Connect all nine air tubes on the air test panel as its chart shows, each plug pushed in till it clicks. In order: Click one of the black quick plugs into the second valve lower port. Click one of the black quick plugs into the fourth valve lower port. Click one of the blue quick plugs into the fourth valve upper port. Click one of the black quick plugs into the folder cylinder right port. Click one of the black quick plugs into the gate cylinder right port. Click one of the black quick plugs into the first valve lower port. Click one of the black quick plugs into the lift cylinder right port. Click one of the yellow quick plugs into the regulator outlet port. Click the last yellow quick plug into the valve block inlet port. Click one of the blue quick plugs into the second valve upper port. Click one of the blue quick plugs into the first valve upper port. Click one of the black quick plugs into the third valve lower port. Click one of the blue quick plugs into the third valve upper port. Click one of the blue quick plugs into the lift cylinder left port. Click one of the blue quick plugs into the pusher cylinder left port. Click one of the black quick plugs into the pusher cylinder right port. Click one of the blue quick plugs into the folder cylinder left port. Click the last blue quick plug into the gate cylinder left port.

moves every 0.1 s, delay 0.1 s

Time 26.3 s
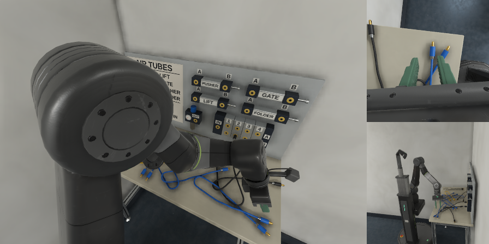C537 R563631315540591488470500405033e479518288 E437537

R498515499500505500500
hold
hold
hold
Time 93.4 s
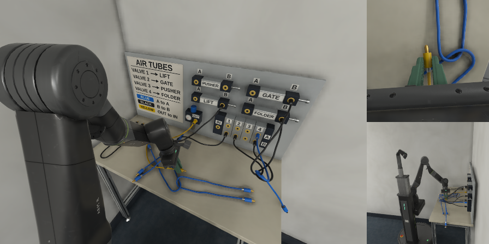C537 R494644361532595497485501401014e452520308 E437537

R541467495510484498500
R542469499511482498500
R537473505513479499500
R529478511514478500500
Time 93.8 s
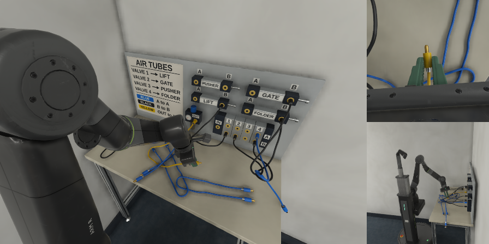C537 R511630360531593519510517402014e456514293 E437537

R519485514512481500500
R511492513509485501500
R507494512508487502500
R506494511508488502500
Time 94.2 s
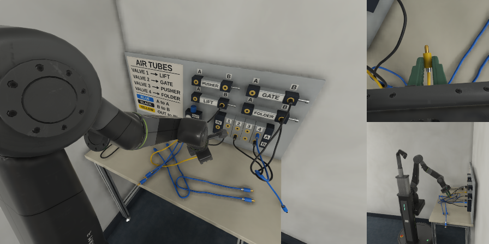C537 R519625366522588541534533412014e459513287 E437537

R505495511507488502500
R505495511507488503500
R505495512507488503500
R505494512507487504500
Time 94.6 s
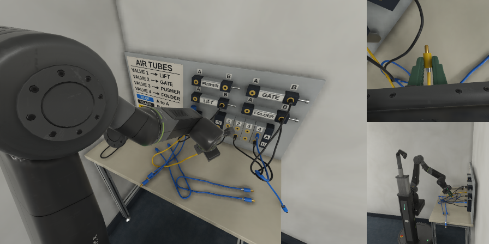C537 R522623371511584554547544423014e464514288 E437537

R506493516509482506500
R509491520512478508500
R511490522512476510500
R511491523511476511500
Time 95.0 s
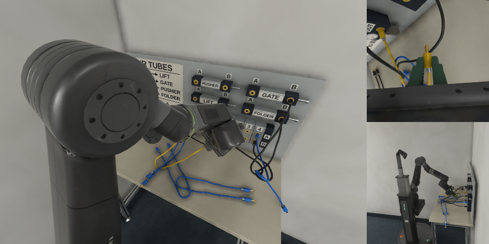C537 R525620379487575565560558445014e473518292 E437537

R513498528508481509500
R515506532505488506500
R513509529502494503500
R510508522
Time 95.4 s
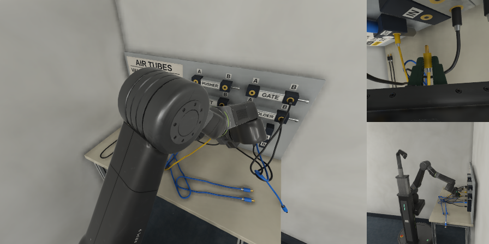C537 R531620391462565566563570467014e489528303 E437537

R505504511501500500500
hold
R499499499
hold
